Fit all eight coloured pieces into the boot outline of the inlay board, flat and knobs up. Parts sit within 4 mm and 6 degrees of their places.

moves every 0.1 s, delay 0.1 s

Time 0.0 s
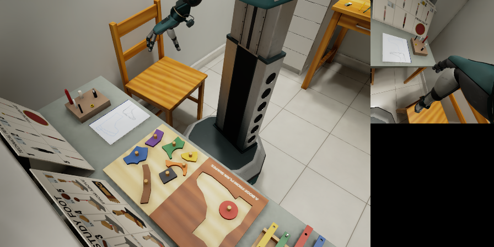C549 R478651484500600500400500501096t515488623i521606624m504606625e465520488

hold
Rm500498500
Ri498500500m500481499
Ri496500500m500456485
Ri495500500m501444462
Ri496500500m502456456
Rm502480467
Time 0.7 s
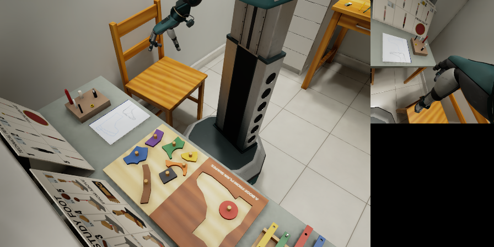C549 R478651484500600500400500501077t515488623i517605624m505555602e465520488

Rm501495485
Rm501498493
Rt500501501i500498501m500500495
R499500500501498499500t500511502i500484500
R497501500503495498500t500512502
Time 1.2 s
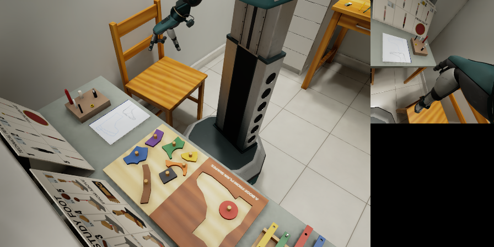C549 R478651484501600500400501499068t515489623i516601625m506544575e465520488

R494502499506491497500t500514501
R490502499508487496500i500490487
R488501498509485495500i500488484
R489500498509484495500t500501497i501490485
R489499498509484495500t500505493i501491493
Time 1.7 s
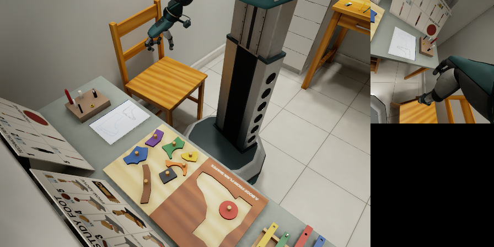C549 R473651484506599516403510476042t515504624i516578610m506544574e467513485

R488498498509484495500t500510486i501490498
R488496498508484495500t500511484i501488500
R488495498508484495500t500510487i501488500
R487494498508483495500t501509493i501492500
R488493497508483495500t502510498i501495500
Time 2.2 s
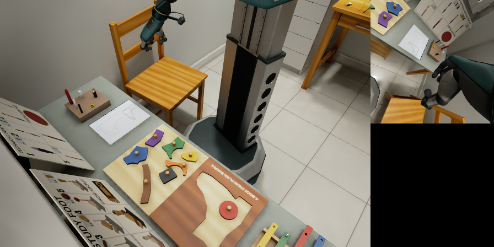C549 R467649484508594534417525450020t516519607i518563608m506544574e471505483

R488492497507483496500t502511500i501496500
R488490497507483496500t501509500i500497500
R488489497507483495500t500509500
R488488496506483495500t500501499i500497499
R488487496506483495500t500503497i501493496m500500498
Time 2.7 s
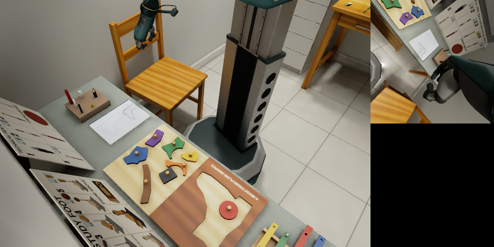C549 R460644483502588548440539431005t517532607i518559608m506544574e476497480

R489486496506483495500t500502500i500500499m500499500
R489485496506482496500i500502501m500500501
R489484496505482496500t500501501i499503502m500500501
R489483496505483495500t501504497i501496498m500500498
R489482495505483495500t501502500i500501500m500500499
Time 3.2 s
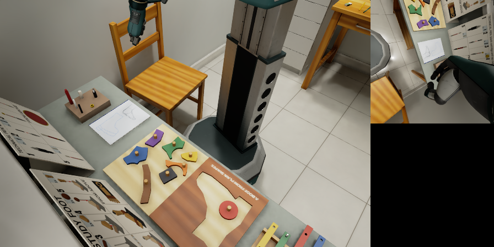C549 R453635481492582556469551420001t517534606i519557607m506544574e481490479

R490481495505482495500t500501501m500500501
R491480495504482495500
R491479495504482495500m500500501
R491478495504482495500
R492478494503482495500
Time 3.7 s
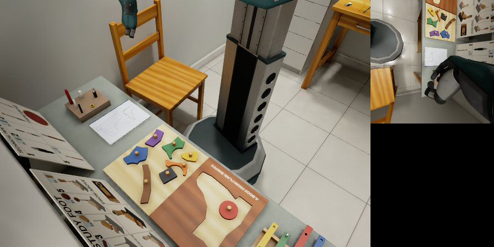C549 R448625479481579558500559419001t518535607i519559608m506543575e487484477

R492477494503482495500
R493476494503482495500
R494475494502482495500
R495475494502482495500
R495474493502482495500
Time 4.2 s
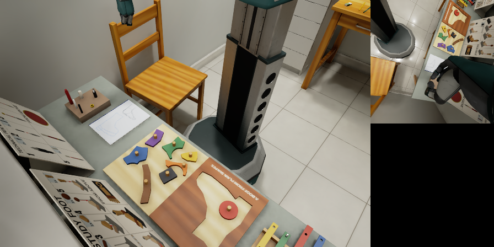C549 R444610475467579552536561429001t518535607i519559608m506543574e495477477

R496479494501486496500
R497486497501491497500
R499493499
R500498500500499500500
R500500500
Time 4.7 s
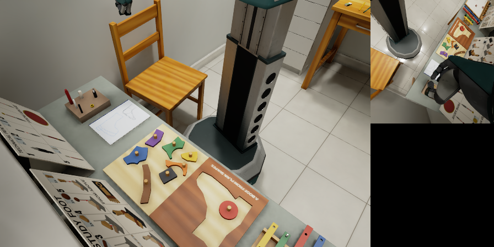C549 R442603473463580547549560437001t518535607i519559608m506543574e498475476

hold
hold
B500500504
B501500514
B503500528
R500500499 B504500541
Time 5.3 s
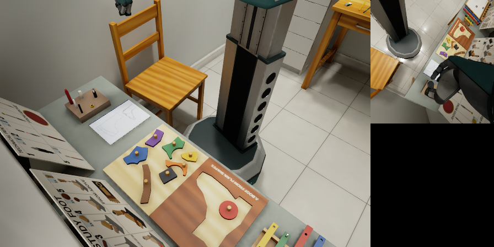C549 R443603471462580547550560438001t518535607i519559608m506543574e499475475

R500500498 B505500552
R501500499500499500500 B506500561
B507500568
R500500499 B507500572
B507500575
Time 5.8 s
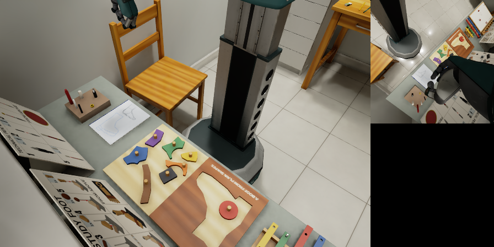C549 R449603442452580536563560451001t518535607i519559608m506543574e503475458

B507500573
B507500568
B507500562
B506500553
B504500542
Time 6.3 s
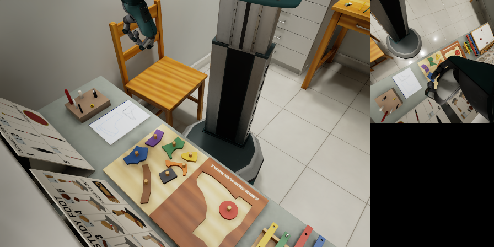C549 R463603415445580524573560468001t518535607i519559608m506543574e510475445

B503500529
R499500502 B502500515
hold
R499500501
hold
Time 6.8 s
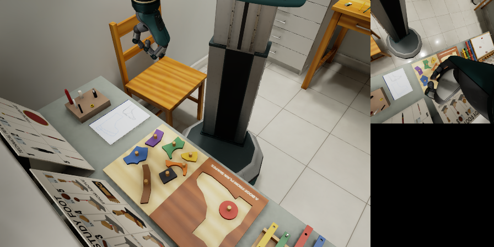C549 R469603406443580519576560475001t518535607i519559608m506543574e514475440

R500499500500501500500
hold
hold
hold
hold
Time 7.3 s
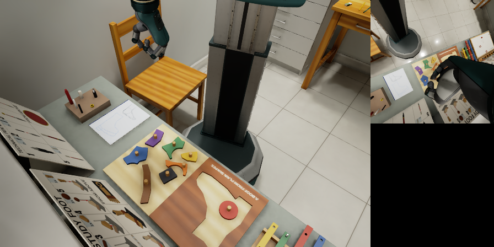C549 R469603406443580519575560474001t518535607i519559608m506543574e514475440

Rt500506507
hold
Rt500506506
Rt499499506
Rt499497506
Rt499496505
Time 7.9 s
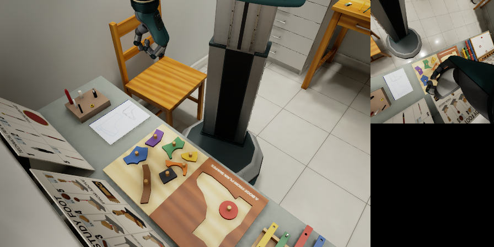C549 R469603406443580519575560474000t517537619i519559608m506543574e514475440

Rt499497504
Rt500497503
hold
Rt500498502
Rt499498501
Rt499498501
Rt499498501
R500502500
R500506500e500506500
R500511500e501512501
R500515500e501516501
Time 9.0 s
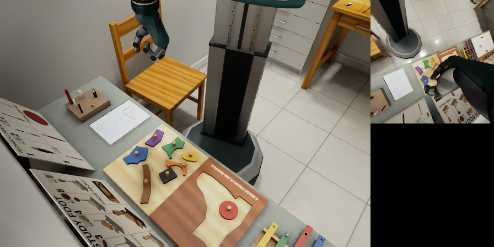C549 R469605406443580519575560474005t515532623i519559608m506543574e514476439

R500518500e500518500
R500522500t500499500e499521499
R500526500e498523498
R500525500e498523498
R500521500e500520500
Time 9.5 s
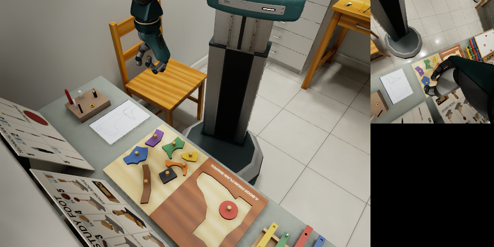C549 R469618406443580519576560474006t515531623i519559608m506543574e513489439

R500519500e501519501
R500519500e500520501
R500520500e500520500
R500520500e500520500
R500521500e500521500
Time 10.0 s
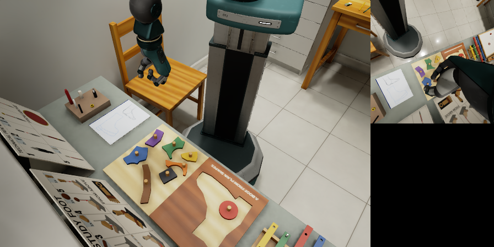C549 R469628406443580519575560474006t515531623i519559608m506543574e513498439

R500521500e500521500
R500520500e500520500
R500519500e500519500
R500518500e500519500
R500518500e500519501
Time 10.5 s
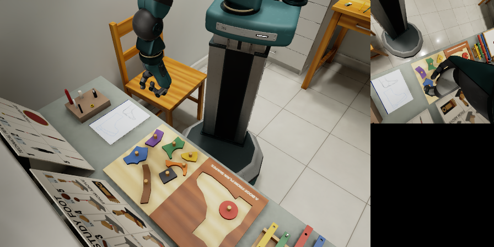C549 R469641406443580519576560474006t515531623i519559608m506543574e513511439

R500520500e500520500
R500520500e500520500
R500520500e500520500
R500520500t500500501e500520500
R500520500e500520500
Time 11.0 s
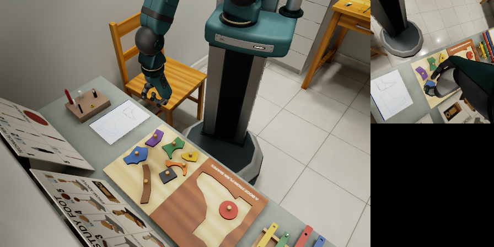C549 R469651406443580519575560474006t515531623i519559608m506543574e513520439

R500519500e500520500
R500519500e500519501
R500519500e500520501
R500520500e500520501
R500520500e500520500
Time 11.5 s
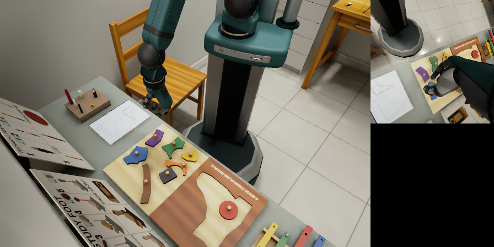C549 R469662406443580519575560474006t515531624i519559608m506543574e513533439

R500520500e500520500
R500518500e501519501
R500513500e503517503
R500509500e502512503
R500505500
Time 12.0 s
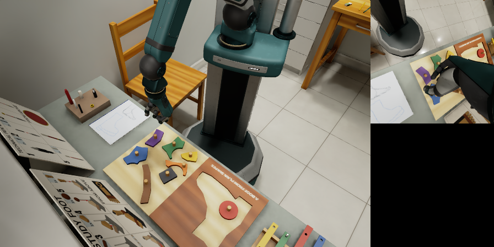C549 R469671406443580519575560474006t515531624i519559608m506543574e514542440

hold
hold
hold
R500501500
R500506500
R500513500
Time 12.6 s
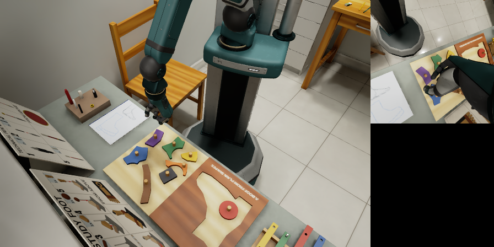C549 R469671406443580519575560474006t515531624i519559608m506543574e514543439

R500522498500499500500
R501528497500498500500
R501531498500498500500
R501530498
R501522498500499500500
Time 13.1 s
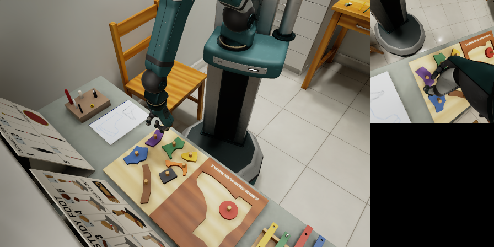C549 R470685405443580518576560476006t515531624i519559608m506543574e507552432

R501513499
hold
hold
R500500500
hold
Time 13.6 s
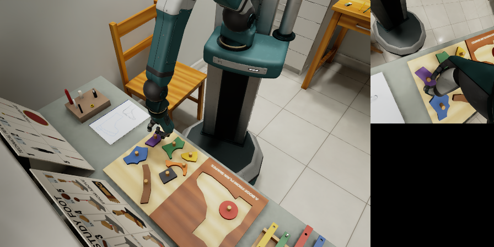C549 R470690404443580518576560476006t515531624i519559608m506543574e506554430

hold
R500505500t500498500
R500509500
R500511500
R500511500
R500508500
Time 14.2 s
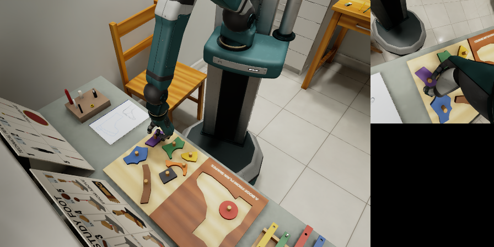C549 R470695404443580518576560476008t515529624i519559608m506543574e504557428

R500505500
R501503500
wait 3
Rt500497500
Rt501506499
hold
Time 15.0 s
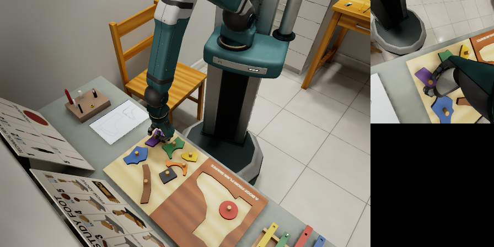C549 R470696404443580518576560476008t515528624i519559608m506543574e504558427

Rt501506499
Rt501506499
Rt501506499
Rt501506499
Rt502506499
Rt502506499
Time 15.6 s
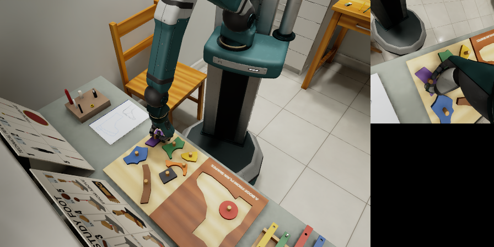C549 R470696404443580518576560476000t517538623i519559608m506543574e504558427

hold
Rt501505499
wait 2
R500497500t500504498
R500493500
R500486500
R500480500
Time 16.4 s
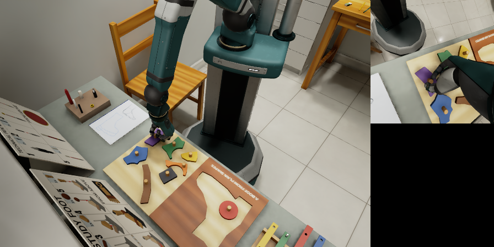C549 R470693404443580518576560476000t517539623i518561608m506543574e505555429

R500480500
R499484500
R499491500
hold
hold
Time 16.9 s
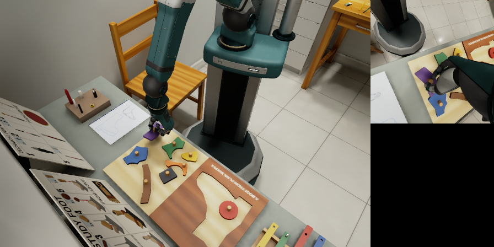C549 R470686404443580518576560476000t517539623i518561608m506543574e508551432

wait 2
R505500492500496500500
R510500482500492500500
R515500471501488499500
R519500462501484499500
R522500459501482499500
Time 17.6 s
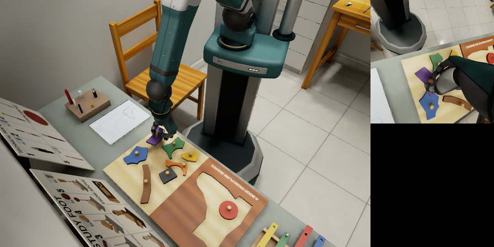C549 R475686394441580510579560488000t517539623i518561608m506543574e512553426

R522500459501482499500
R521500459501482499500
R521500458501482499500
R521500458500482499500
R521500458500482499500
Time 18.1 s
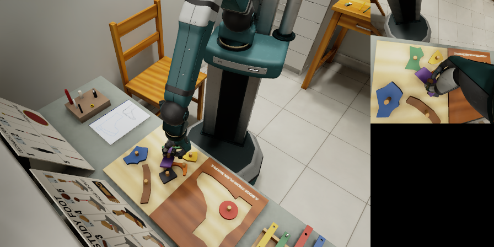C549 R486686370442581492580558517000t517539623i518561608m506543574e520559415

R521499459501482499500
R521500459501482499500
R521500459500482499500
R520500458500482499500
R520500458501482499500
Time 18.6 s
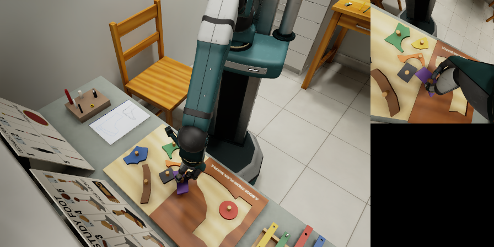C549 R498686346450583474570556544000t517539623i518561608m506543574e527569406

R520500458501482499500
R521501458500482499500
R521501458500482499500
R520502458501482499500
R519504460501483499500
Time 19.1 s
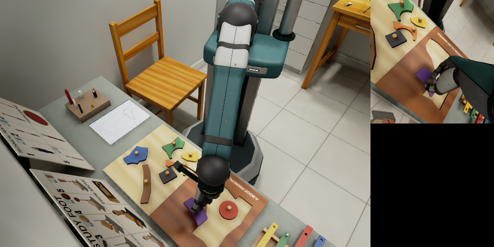C549 R510686322463585461552553567000t517539623i518561608m506543574e533586396

R514504470500488499500
R508504482499493500500
R503508492499497500500
R501513497499499500500
R500512499
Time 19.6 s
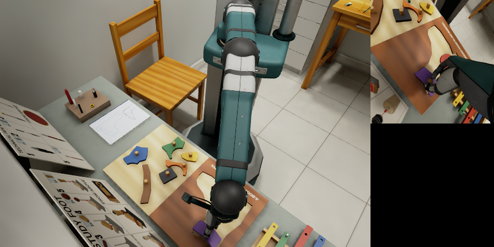C549 R515690311471586457541552575000t517539623i518561608m506543574e535601392

R499508500
hold
R500501500
hold
hold
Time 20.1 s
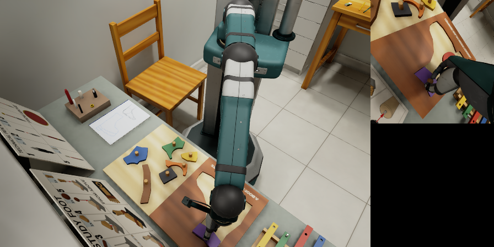C549 R515693311471585456541552575000t517539623i518561608m506543574e535602392

hold
R500501501
hold
R501502500
R500503500
R500504501
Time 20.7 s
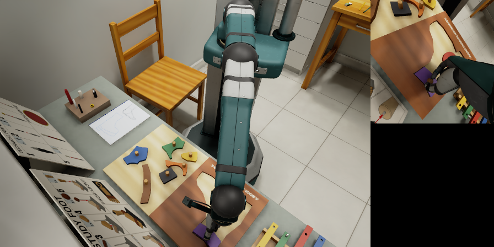C549 R515694311471585456541552575000t517539623i518561608m506543574e535603392

R500503500
R500502500
hold
hold
hold
R500501500500501500500
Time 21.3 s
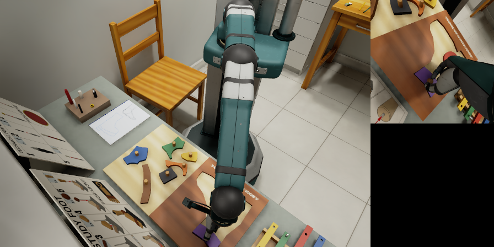C549 R515695311471585456541552575000t517539623i518561608m506543574e535603392

R500502500
R499502500
hold
R499501500
R499502500
